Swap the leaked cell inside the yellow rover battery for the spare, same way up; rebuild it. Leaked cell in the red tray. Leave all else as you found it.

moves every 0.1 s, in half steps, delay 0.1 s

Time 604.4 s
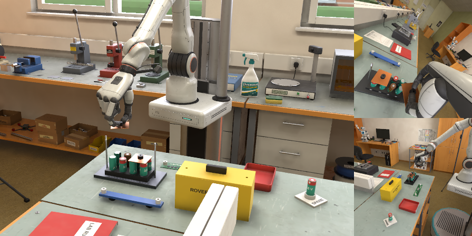C519 R449630595500600500442500419005t525547654i526583657m509564589r486561579l469560572e503506700

R499498513502522501500
R498498515502524501500
R498498522500536500500
R497500528501546498500
R496500530502550501500
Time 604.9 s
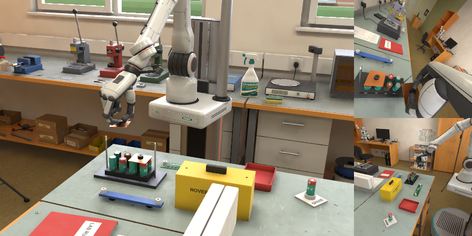C519 R449630600500600500422500438005t525547654i526583657m509564589r486561579l469560572e505505702

R494502534502558501500
R493504543503576499500
R494520545503582499500
R496550537504564500500
R498580527504546500500
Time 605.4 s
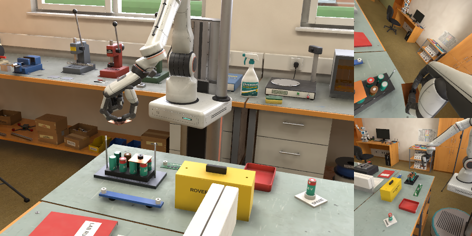C519 R447633610500600499400500496005t525547654i526583657m509564589r486561579l469560572e504507694

R499598518504530500500
R499598513503520502500
R500588512502516501500
R500576512502514501500
R501560510502512501500
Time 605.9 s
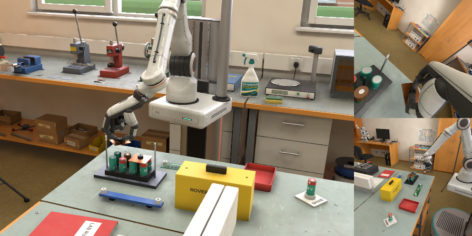C519 R447658614499600501402499521005t525547654i526583657m509564589r486561579l469560572e498514672

R500548507500508500500
R500534504499506502500
R500522504
R501514503
R499508502
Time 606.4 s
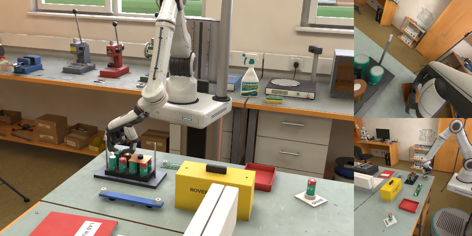C519 R447669615498600502404498527005t525547654i526583657m509564589r486561579l469560572e496519664

hold
hold
hold
hold
R501502503
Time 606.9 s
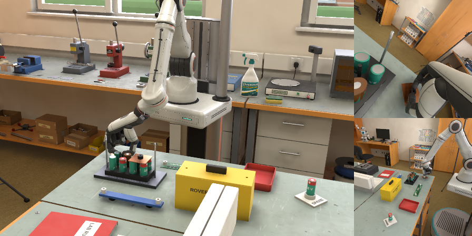C519 R447670615498600502404498527005t525547654i526583657m509564589r486561579l469560572e496519664

R501506503
R501506503
R499506502
R500506500
R500506500
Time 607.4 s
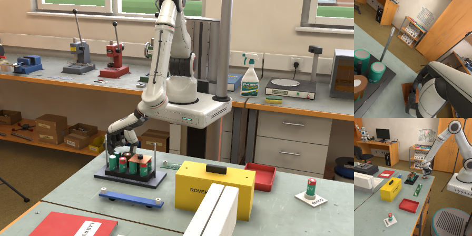C519 R447672615498600502404497527005t525547654i526583656m509564589r486561579l469560572e496520662

R499498502
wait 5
Rt501505498
Rt500502499i500498499
Rt500499500i500501500
Rt500499500
Rt500498500i500502500
Rt500498500i500502500
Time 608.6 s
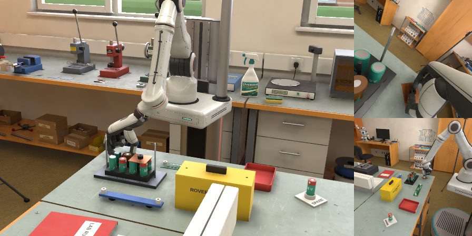C519 R446672615498600502404498527008t525545654i526585657m509564589r486561579l469560572e496520662

Rt500495500i499505500m500500501r500500501l500500501
Rt500494500i499508500m500499507r500499502l500500504
Rt500496500m500499508r500497509l501497507
Ri499505500m500500508r500498505l501496508
Ri499503500m500500508r500496506l501497506
Rm500499507r500498505l500500502
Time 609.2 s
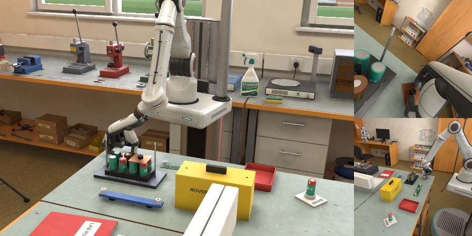C519 R446672615498600502404498527017t524540654i524594656m509563598r486558586l469556580e496520662

Rm500498506l501500503
R502496501m500500502r500500503
R501492503m500500502r500501502
R501486503i500499500r500501502l501499501
R499480502i500498500r500501502
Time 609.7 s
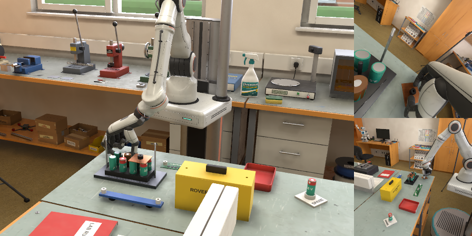C519 R447671615498600502404497527018t524540654i524595656m509562605r486556592l470556584e496519663

R499474502
R499472502
R499480502
hold
hold
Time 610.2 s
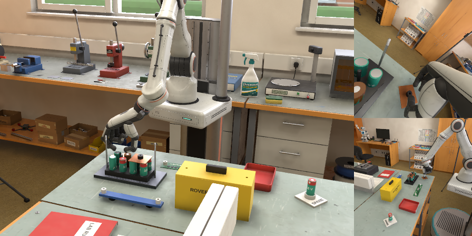C519 R447665615498600502404498527017t524540654i524594657m509562605r486557594l470555584e497517667

hold
hold
R502484501
R502472501
R499468502
R499472502
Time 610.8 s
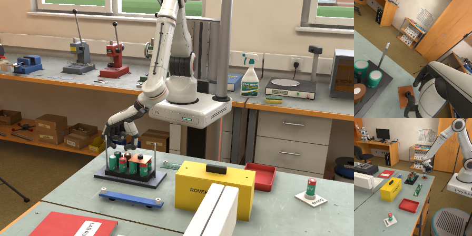C519 R447662615498600502404497527017t524540654i524594657m509562605r486557594l470555584e498515670

R499478502
R501484503
hold
hold
hold
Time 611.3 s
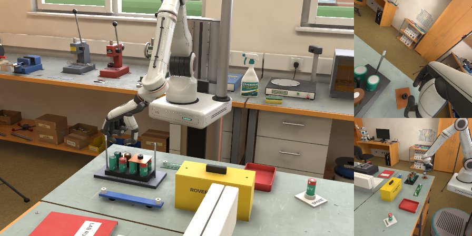C519 R447657615498600502404498527017t524540654i524594657m509562605r486557594l470555584e499514673

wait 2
R499498502t500496506i500506508m499500506
Rt500482518i500522519m498507532
Rt500463522i504540521m497539562
Rt500456514i504544510m499575562
Rt497464503i507526502m502570537
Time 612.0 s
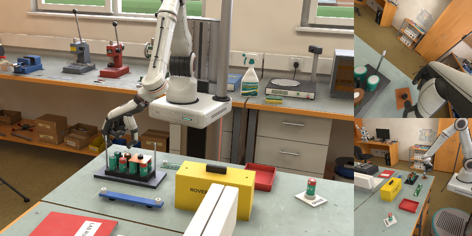C519 R447657615498600502404498527071t524512676i526628679m507582657r486557594l470555584e499514673

Ri507513498m503550509
Rt498492498i505504499m502521500
hold
Ri501503499
hold
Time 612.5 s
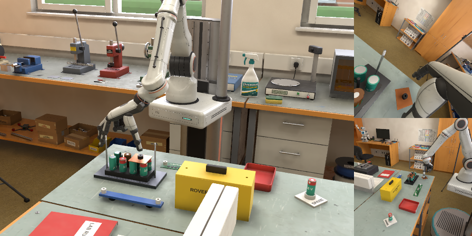C519 R447657615498600502404498527136t522485675i533644679m509649678r486557594l470555584e499514673

hold
hold
hold
hold
R502482497498504499500t500507501i500499500m500498500
R503462490498510499500t500513501i500494500m500493500
